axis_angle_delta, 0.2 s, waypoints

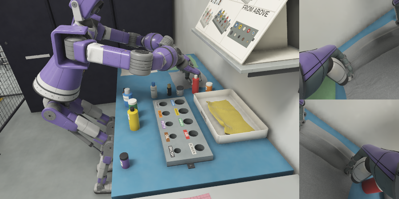R 640 -104 14, 2 0 -100, 100 0 2, 0, tips 13 48 119, 21 50 124, 4 56 122, -13 53 122. L 638 82 13, 1 0 -100, -100 -1 -1, 13, tips 17 -41 119, 21 -56 121, 5 -82 124, -12 -80 121. Base. Camera 326 -1164 597, 5 85 -52, 99 -11 -8

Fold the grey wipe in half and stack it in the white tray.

right position: -0.2 0.0 -0.6; rotation: -0.12 0.99 0.11 0.6; thumb: 0.6 2.1 -1.1; index: -0.3 -2.2 -1.0; middle: 0.0 -0.4 -0.1; ring: 0.0 -0.3 0.0
left position: -0.2 0.0 -0.3; rotation: 0.32 0.90 0.31 0.1; gripper: 0.1; thumb: 0.2 -1.3 -0.6; index: -0.1 1.4 -0.4; middle: 0.0 1.7 -0.2; ring: 0.0 1.6 0.0
base: 0.0 0.0 0.0
